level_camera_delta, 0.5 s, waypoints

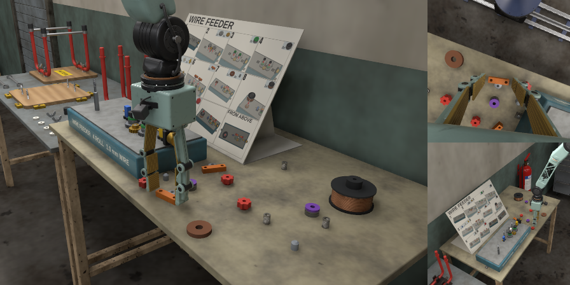R -103 455 830, 0 100 0, -77 0 64, 82. Base. Camera 1308, 0 38 92, 100 -1 0

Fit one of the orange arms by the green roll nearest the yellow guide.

R500505500
